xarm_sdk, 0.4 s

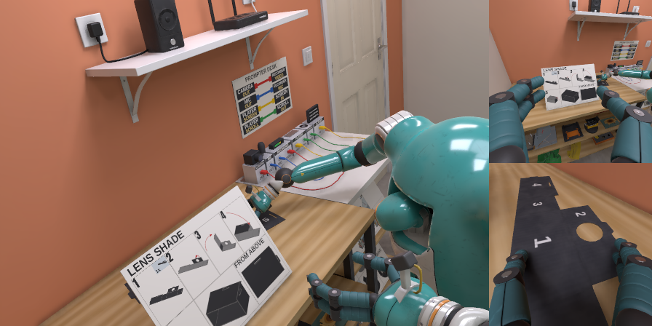R 478 -530 18, 85 11 -51, 16 -98 6, 126, tips 0 -75 145, 12 74 147, -12 74 147. L 395 264 380, 43 -90 -7, -90 -43 -6, 79, tips 0 49 145, 12 -47 147, -12 -47 147. Base. Camera 563 752 808, -11 -91 -40, -97 19 -17
right.set_servo_cartesian([477.9, -529.9, 18.0, 173.5, -59.0, 15.1])
right.set_gripper_position(850)
right.move_thumb(0.0, -75.2, 145.5)
right.move_index(11.5, 73.7, 146.7)
right.move_middle(-11.5, 74.1, 146.8)
left.set_servo_cartesian([395.3, 264.4, 380.4, -137.0, -84.7, -107.3])
left.set_gripper_position(534)
left.move_thumb(0.0, 48.9, 145.4)
left.move_index(11.5, -47.3, 146.7)
left.move_middle(-11.5, -47.3, 146.7)
base.move(0.0, 0.0, 0.0)

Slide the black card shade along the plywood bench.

right.set_servo_cartesian([405.5, -548.9, 11.8, 173.5, -57.5, 12.5])
right.move_thumb(0.0, -74.9, 145.6)
right.move_index(11.5, 73.6, 146.8)
right.move_middle(-11.5, 74.3, 147.1)
left.set_servo_cartesian([395.6, 263.7, 380.5, -137.4, -84.7, -106.9])
left.set_gripper_position(532)
left.move_thumb(0.0, 48.9, 145.1)
left.move_index(11.5, -47.2, 146.8)
left.move_middle(-11.5, -47.2, 146.8)
base.move(0.1, 0.1, 0.0)
